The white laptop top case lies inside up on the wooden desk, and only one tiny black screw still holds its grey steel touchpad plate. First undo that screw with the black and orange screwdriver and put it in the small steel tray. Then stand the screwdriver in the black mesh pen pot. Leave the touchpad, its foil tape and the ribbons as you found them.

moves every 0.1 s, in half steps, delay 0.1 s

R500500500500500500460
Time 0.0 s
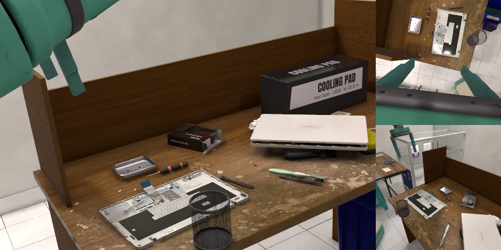C521 R434556472517597518558505418128e504486408

R519496527502500498460
R546490569503502493460
R565498595503502491460
R568516600505502491460
R565542595505502491484
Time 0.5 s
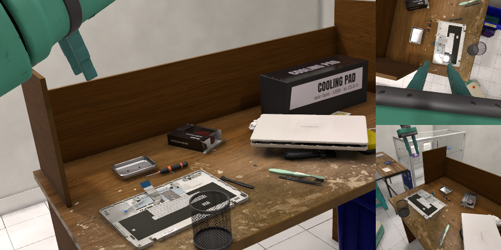C521 R444555487521596519557504418037e502486409

R557568584505500491500
R551584575507500491500
R548590571507502491500
R546594569507502491500
R546596569507500491500
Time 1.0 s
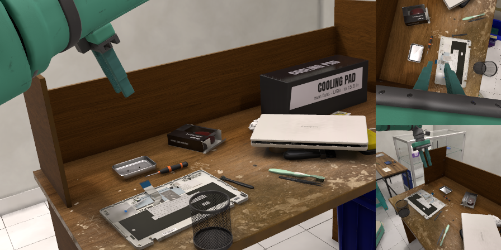C521 R458575508529593522556502417033e498497416

R546594569507500491500
R546594569505502491500
R546594569505502491500
R544594570507500491500
R544594568507500491500
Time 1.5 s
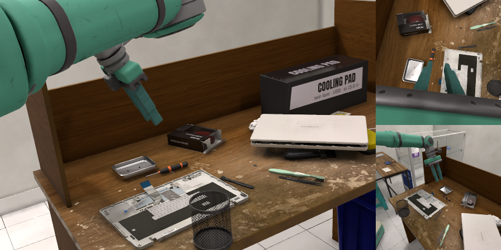C521 R471600527536590524555501416033e489514424

R543594564506502489500
R537592553
R529588540503500495500
R523580527
R515572516
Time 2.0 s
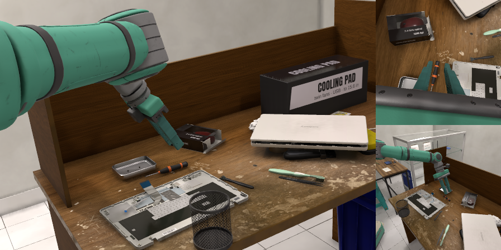C521 R480622540542587526554499416033e473532431

R509550507
R500522502
hold
hold
R500502500
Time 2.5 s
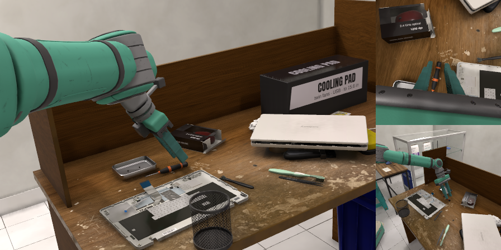C521 R482633542542587527554500416033e467540432

R498512500
R498524500500498500500
R498526498
R498522498
R498516500
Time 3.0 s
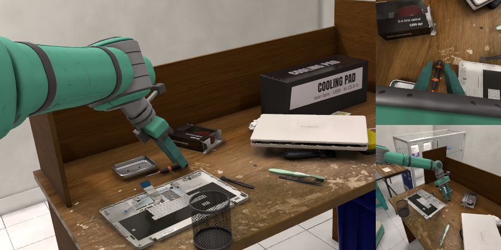C521 R482637542542587527555500416033e465543432

R500510502500500500495
R500504500
R498500498500500500495
R497500496500500500495
R504500499500500500495
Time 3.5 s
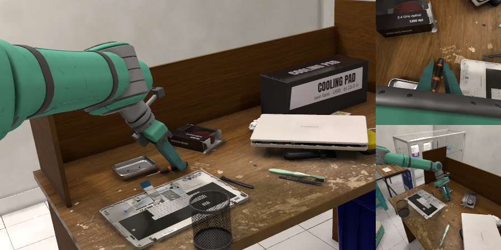C521 R481639542542587527555500416023e464544432

R502500502500500500495
R505500503500500500495
R502500502500500500495
R502500500500500500495
hold
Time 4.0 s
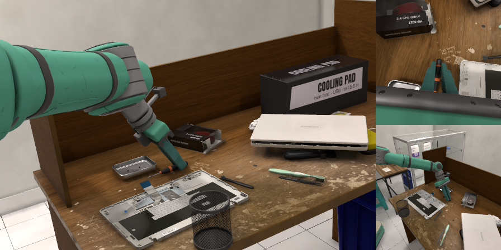C521 R482639542542587527555500416015e463545432

R498500498500500500495
hold
hold
hold
R473490482492500513508
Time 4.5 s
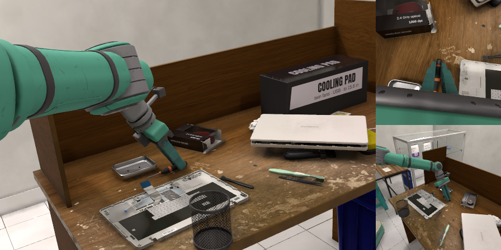C521 R481639542542587527555500416015e464544432

R445482463482500527500
R431482453476500539500
R423494452473500543500
R418500449471500543500
R421506450472500541500
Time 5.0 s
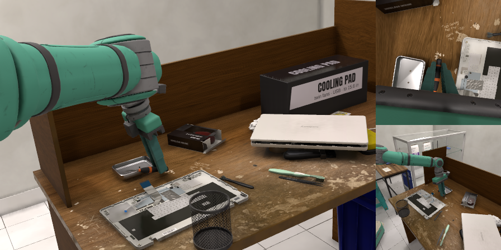C521 R466636531515598510555500416015e469541431

R450512470484500525500
R484516489493500509500
R497518496498500502508
R502514500
R504510501
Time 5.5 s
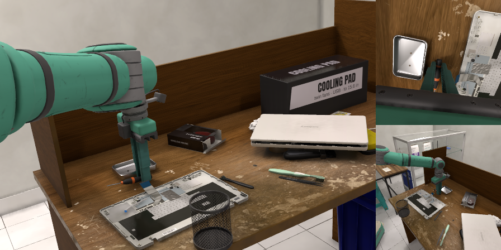C521 R458640526500600500555500416016e464544432

R502504500
R497504496
R500504498
R502504502
R506504501
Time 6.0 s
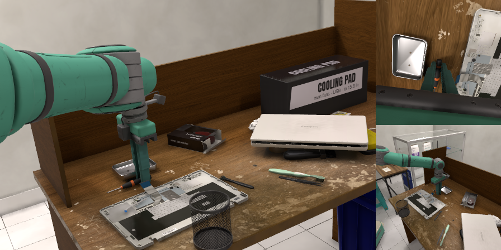C521 R457640526500600500555500416015e463544432

hold
R506498501502500498504
R515474504506500489500
R527448502513502480500
R529434503516502477500
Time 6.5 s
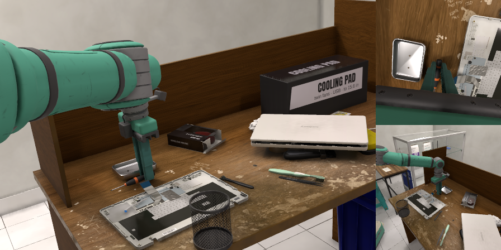C521 R461637526506600503554500416015e467543431

R540432509517504471500
R576426518522506460500
R611426522528508451500
R634436522531510444500
R636450522532512440500
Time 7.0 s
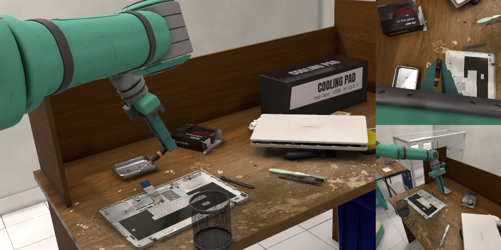C521 R481618530541588523550500413015e483528427

R629462519534512435500
R614474515533510432500
R598488516533508430500
R575500512531506430500
R544512507529504434500
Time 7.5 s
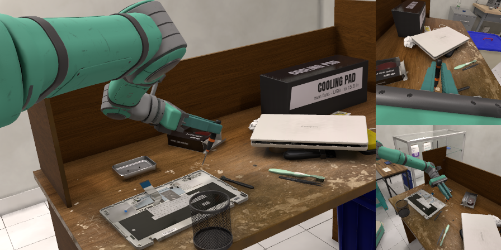C521 R511611535583540538541500409015e480530428

R519516503525502443500
R502510500514500465500
R498502498506500487500
hold
R499502496
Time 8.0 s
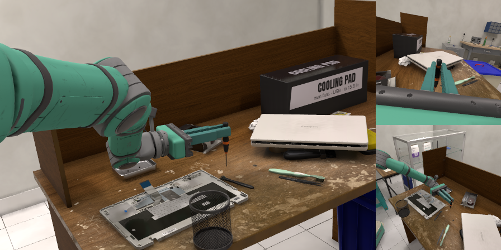C521 R516613536591505540540500408015e463551430

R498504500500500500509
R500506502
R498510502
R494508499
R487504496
